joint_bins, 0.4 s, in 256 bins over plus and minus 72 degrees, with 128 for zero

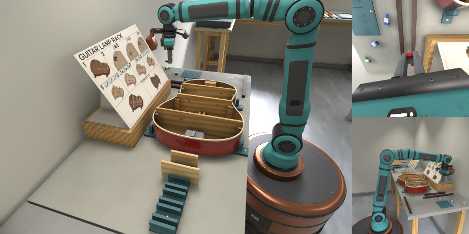R joints 24 6 92 0 82 -19, 662 -264 143, 1 0 -100, 9 100 0, 15. Camera 636 788 549, 0 -80 -60, -100 1 -2

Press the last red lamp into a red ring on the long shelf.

119 113 138 128 133 114 19
